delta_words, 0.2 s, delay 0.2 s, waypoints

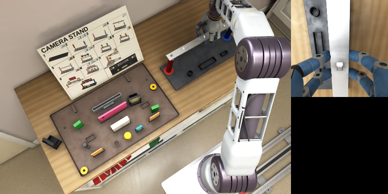R 284 936 640, 0 100 1, -53 -1 85, 26, tips 19 -20 146, 18 21 146, -18 21 146, -18 -21 146. Camera 1097, 0 94 34, 100 0 0

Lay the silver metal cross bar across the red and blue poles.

R close 24t500506499i500492497m500492497r500507498
